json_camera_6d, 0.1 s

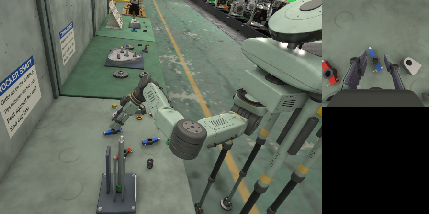R -217 70 978, -67 67 32, -18 -56 81, 46. Base. Camera 689, 13 -83 -55
{"arm": {"position": [-0.217, 0.070, 0.978], "rotation": [-0.723, -0.482, -0.495, -0.176, -0.564, 0.807], "gripper": 0.046}, "base": [0.000, 0.000, 0.000]}

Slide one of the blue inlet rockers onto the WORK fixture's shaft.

{"arm": {"position": [-0.219, 0.084, 0.987], "rotation": [-0.722, -0.483, -0.495, -0.176, -0.563, 0.807], "gripper": 0.046}, "base": [0.000, 0.000, 0.000]}
